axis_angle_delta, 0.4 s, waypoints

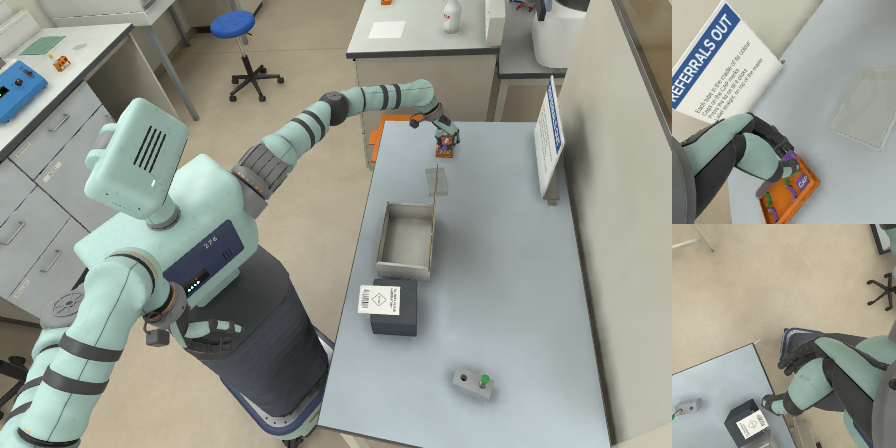R 335 -62 1170, 51 59 -63, -36 -51 -78, 39, tips 12 13 104, 18 65 105, 3 65 105. L 186 813 856, -6 -3 -100, -92 -39 7, 11, tips 12 -28 104, 17 -51 105, 3 -52 105. Base. Camera 702 -62 1762, -51 36 -78, 72 67 -16

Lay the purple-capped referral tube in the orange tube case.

right position: 0.0 0.0 0.0; rotation: 0.97 0.17 -0.17 0.1; gripper: 4.0; thumb: 0.0 0.0 0.0; index: 0.0 0.1 0.0; middle: 0.0 0.0 0.0
left position: -2.0 1.3 -1.0; rotation: 0.26 -0.37 0.89 8.6; gripper: 0.0; thumb: 0.2 -1.4 -0.4; index: 0.0 1.0 -0.3; middle: 0.0 0.4 -0.2
base: 0.0 0.0 0.0
